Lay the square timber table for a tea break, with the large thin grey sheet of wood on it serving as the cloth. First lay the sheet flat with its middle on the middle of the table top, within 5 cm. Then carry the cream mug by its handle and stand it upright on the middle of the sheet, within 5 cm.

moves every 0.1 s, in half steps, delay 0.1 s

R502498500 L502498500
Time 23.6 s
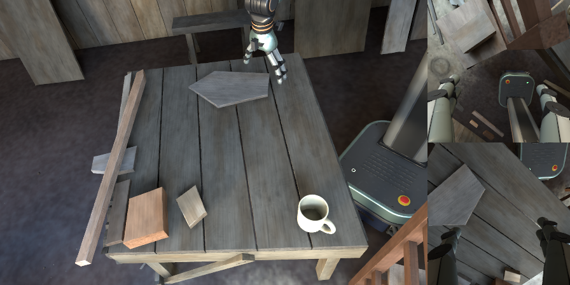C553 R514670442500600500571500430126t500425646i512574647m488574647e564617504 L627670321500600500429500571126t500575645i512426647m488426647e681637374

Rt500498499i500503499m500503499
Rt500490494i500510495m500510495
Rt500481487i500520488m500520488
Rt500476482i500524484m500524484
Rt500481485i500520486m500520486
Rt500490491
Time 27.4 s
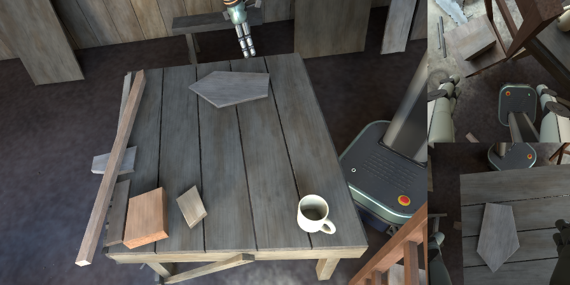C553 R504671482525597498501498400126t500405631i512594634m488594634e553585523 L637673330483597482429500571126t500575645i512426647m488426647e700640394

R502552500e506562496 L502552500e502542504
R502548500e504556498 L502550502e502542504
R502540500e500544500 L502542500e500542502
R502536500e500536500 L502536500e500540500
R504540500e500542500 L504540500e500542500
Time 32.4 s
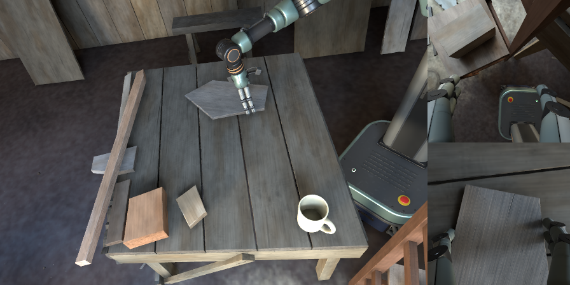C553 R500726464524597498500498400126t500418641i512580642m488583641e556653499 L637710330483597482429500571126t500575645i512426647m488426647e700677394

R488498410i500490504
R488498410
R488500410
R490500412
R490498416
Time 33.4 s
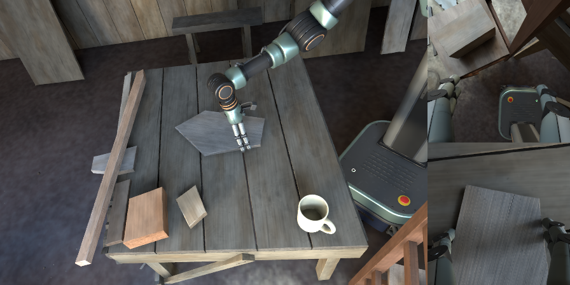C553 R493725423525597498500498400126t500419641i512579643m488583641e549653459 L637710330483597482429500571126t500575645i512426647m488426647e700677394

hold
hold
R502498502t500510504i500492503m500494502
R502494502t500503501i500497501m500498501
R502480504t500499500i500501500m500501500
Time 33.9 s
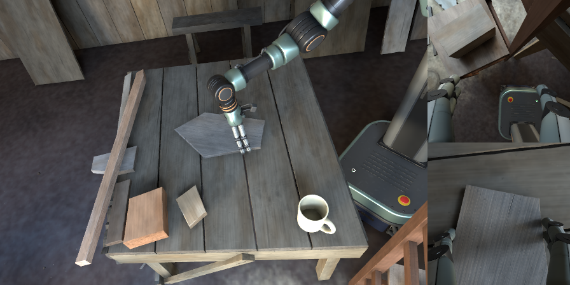C553 R493725422525597498500498400126t500418642i512579643m488583641e549653458 L637710330483597482429500570126t500575645i512426647m488426647e700677394

R502466504t500497499i500502499m500502499
R502456502t500495497i500505497m500504498
R504454500t500493495i500508495m500505497
R504470502
R502488502m500502498
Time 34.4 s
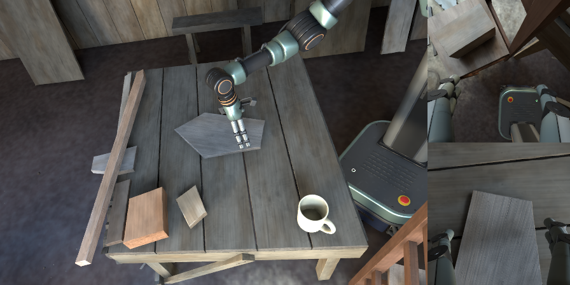C553 R493717422524597498501498400126t500414639i512583641m488586640e549653461 L637710330483597482429500571126t500575645i512426647m488426647e700677394

Ri500502498
hold
R502494498t500506504i500495504m500494504
R500478482498504500500t500513508i500489507m500488508
R499458462498510498500t500513508i500489507m500488508
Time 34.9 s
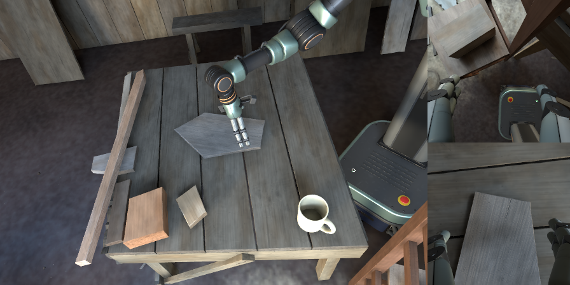C553 R493715422525597498501498400126t500412637i512587639m488587638e549653461 L636710330483597482429500571126t500575645i512426647m488426647e700677394

R500434438498516496500t500512505i500487505m500487505
R504418420498522496500t500509503i500488503m500486503
R509418406498526496500t500507501i500491502m500488501
R517428399498526494500i500487500m500488500
R527438393496528494500t500504500i500488500m500489500
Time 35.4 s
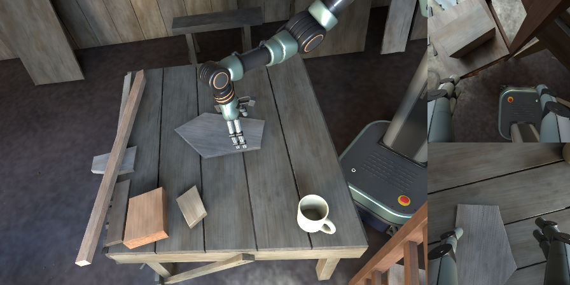C553 R493699404526596492484496401121t500429646i512569647m488566647e546647450 L637710330483597482429500571126t500575645i512426647m488426647e700677394

R537450391496530494500t500509500i500489500m500489500
R545466391496530494500t500510500i500488500m500488500
R551478389496532494500t500509499i500488500m500489500
R557490390496532494500t500508499i500488500m500488500
R559496392496532494500t500508500i500488500m500488500
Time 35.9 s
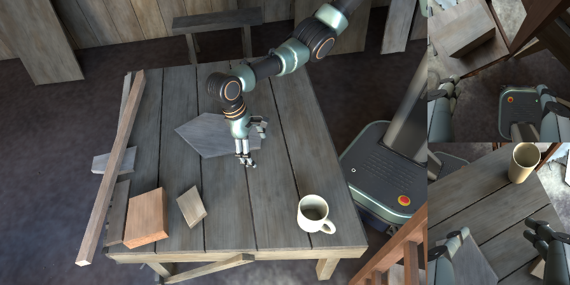C553 R503687374528594481457495410091t500441646i512550647m488549647e550641433 L637710330483597482429500571126t500575645i512426647m488426647e700677394

R561496390496532494500t500509500i500488500m500488500
R559498394496530494500t500510500i500488500m500488500
R565500392496530494500t500510500i500488500m500488500
R567504394496528496500t500510500i500488500m500489500
R577514400496526496500t500510500i500495500m500495500
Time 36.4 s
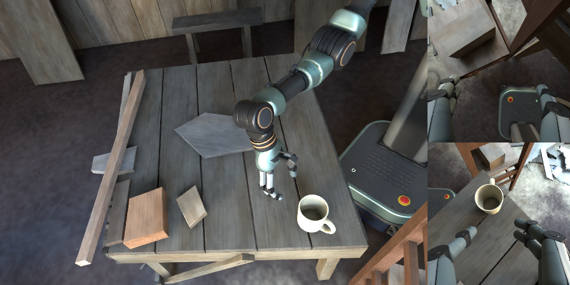C553 R519687344527592471433496426060t500454646i512533647m488532647e559638418 L637710330483597482429500571126t500575645i512426647m488426647e700677394

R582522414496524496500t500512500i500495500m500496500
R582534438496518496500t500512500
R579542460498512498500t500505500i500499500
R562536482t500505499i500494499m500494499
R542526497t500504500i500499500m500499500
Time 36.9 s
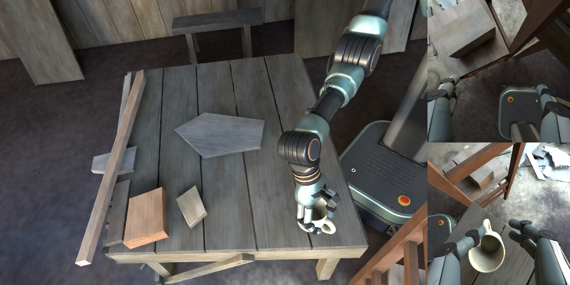C553 R540695322523590464420497441037t500470646i512525647m488525647e572639409 L637710330483597483429500571126t500575645i512426647m488426647e700677394

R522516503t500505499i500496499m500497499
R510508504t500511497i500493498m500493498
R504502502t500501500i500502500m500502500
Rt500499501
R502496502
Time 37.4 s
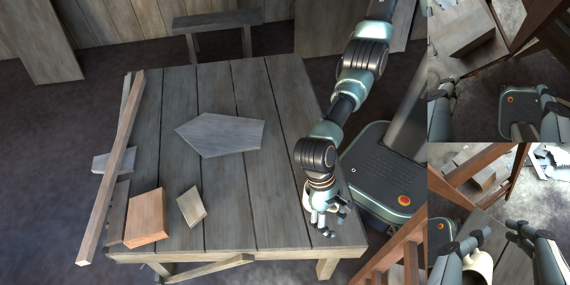C553 R546699321523590463419497441023t500479644i512519645m488519645e577643409 L637710330483597483429500571126t500575645i512426647m488426647e700677394

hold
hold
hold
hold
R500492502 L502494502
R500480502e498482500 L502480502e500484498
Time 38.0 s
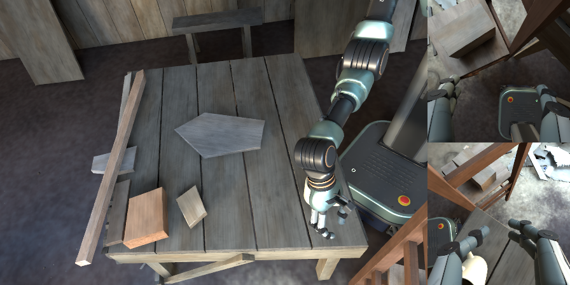C553 R546699321523590463419497441031t500475645i512524646m488524646e577643409 L637710330483597482429500571126t500575645i512426647m488426647e700677394

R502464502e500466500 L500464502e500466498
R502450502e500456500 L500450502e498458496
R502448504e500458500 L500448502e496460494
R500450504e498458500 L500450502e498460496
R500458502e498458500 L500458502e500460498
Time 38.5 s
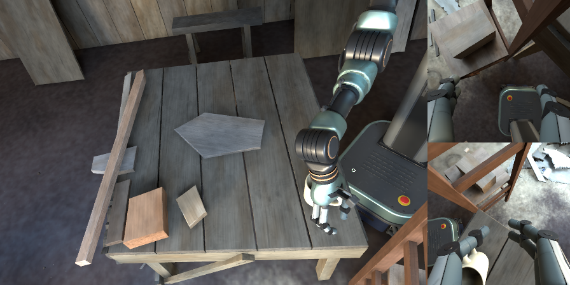C553 R546689321523590463419496441031t500475645i512524646m488524646e577635409 L637700330483597482429500571126t500575645i512426647m488426647e700670393

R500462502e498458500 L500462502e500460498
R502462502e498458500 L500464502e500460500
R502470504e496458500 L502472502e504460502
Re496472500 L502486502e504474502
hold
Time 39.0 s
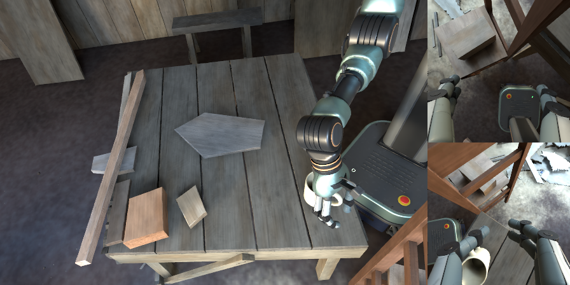C553 R547679321523590463419497441031t500475645i512524646m488524646e577624409 L637690330483597483429500571126t500575645i512426647m488426647e700658394

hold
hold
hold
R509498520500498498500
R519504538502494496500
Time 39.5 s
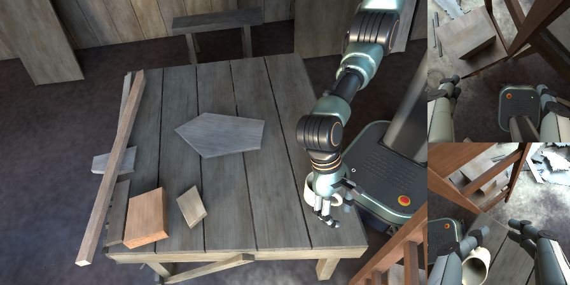C553 R546679321523590464419497441031t500475645i512524646m488524646e577623410 L637690330483597483429500571126t500575645i512426647m488426647e700657394

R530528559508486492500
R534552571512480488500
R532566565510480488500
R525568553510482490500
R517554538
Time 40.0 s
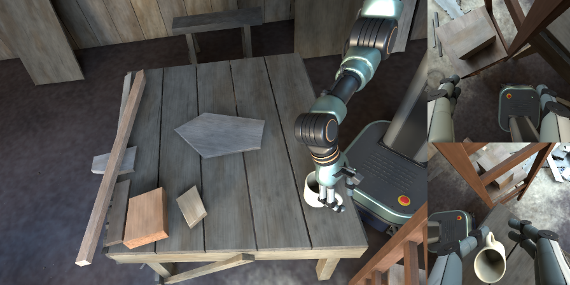C553 R554690336534590473428507431031t500475645i512524646m488524646e580633416 L637690330483597482429500571126t500575645i512426647m488426647e700657394

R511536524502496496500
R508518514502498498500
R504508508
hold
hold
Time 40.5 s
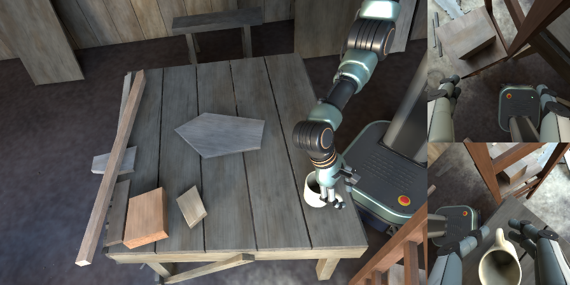C553 R557699342539589478432512428031t500475645i512524646m488524646e581635419 L637690330483597482429500571126t500575645i512426647m488426647e700657394

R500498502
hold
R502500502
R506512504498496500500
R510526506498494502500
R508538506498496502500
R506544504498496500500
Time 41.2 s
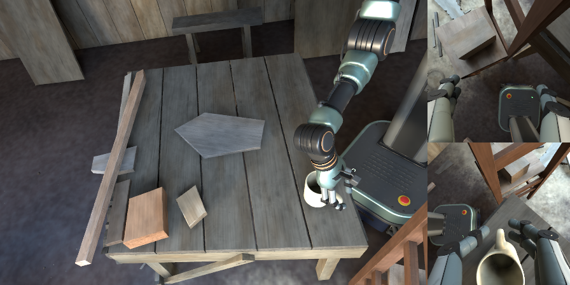C553 R558703342539590478434511426031t500475645i512524646m488524646e581635419 L637690330483597482429500571126t500575645i512426647m488426647e700657394

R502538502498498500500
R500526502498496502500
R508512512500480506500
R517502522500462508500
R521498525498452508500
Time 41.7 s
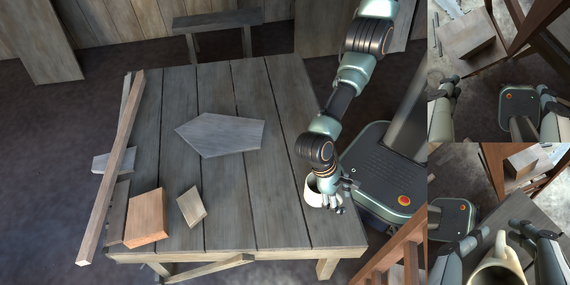C553 R559712344539590482443509419031t500475645i512524646m488524646e579633417 L637690330483597482429500571126t500575645i512426647m488426647e700657394

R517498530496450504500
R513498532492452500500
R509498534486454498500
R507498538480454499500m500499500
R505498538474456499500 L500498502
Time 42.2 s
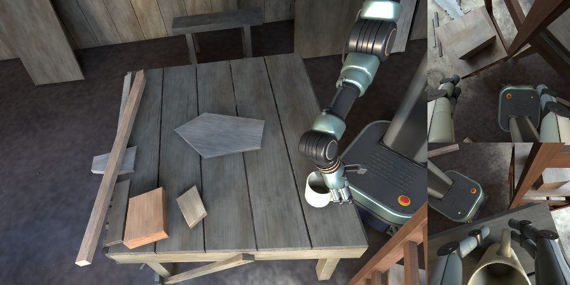C553 R563712352542590493484500401032t500475645i512524646m488525647e581635419 L637690330483597483429500571126t500575645i512426647m488426647e700657394

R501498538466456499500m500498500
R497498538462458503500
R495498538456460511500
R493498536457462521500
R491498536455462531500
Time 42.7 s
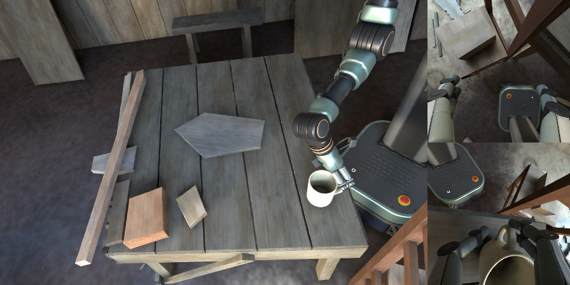C553 R562712361542588479524467409032t500475645i512524646m488524647e588647432 L637690330483597483429500571126t500575645i512426647m488426647e700657394

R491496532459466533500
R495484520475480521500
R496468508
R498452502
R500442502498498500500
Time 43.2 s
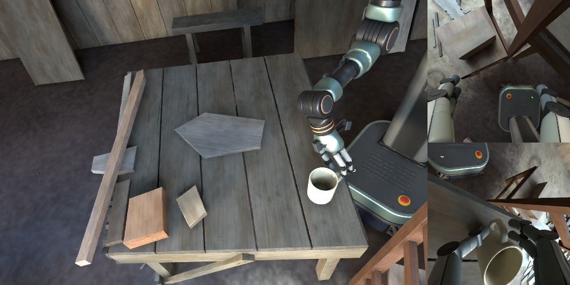C553 R560707367531588465548454425031t500475645i512524646m488523647e597654445 L637690330483597482429500571126t500575645i512426647m488426647e700657394

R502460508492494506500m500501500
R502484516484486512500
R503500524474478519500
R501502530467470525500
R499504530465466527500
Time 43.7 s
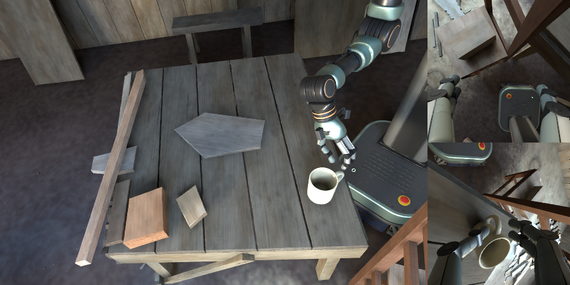C553 R560701370526586456562450440032t500475645i512524646m488524647e600656451 L637690330483597483429500571126t500575645i512426647m488426647e700657394

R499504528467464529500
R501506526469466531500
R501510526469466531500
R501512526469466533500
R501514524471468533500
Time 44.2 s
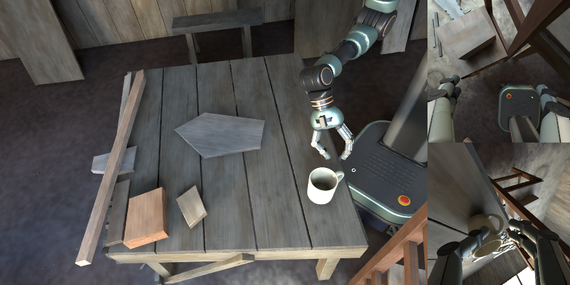C553 R560703377521576438589459479032t500475645i512524646m488524647e604658468 L637690330483597483429500571126t500575645i512426647m488426647e700657394

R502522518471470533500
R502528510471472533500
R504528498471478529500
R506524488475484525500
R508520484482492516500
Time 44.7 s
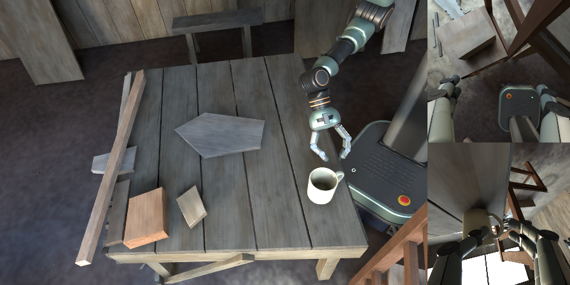C553 R560709379517563424598485510032t500475645i512524646m488524647e605658478 L637690330483597482429500571126t500575645i512426647m488426647e700657394

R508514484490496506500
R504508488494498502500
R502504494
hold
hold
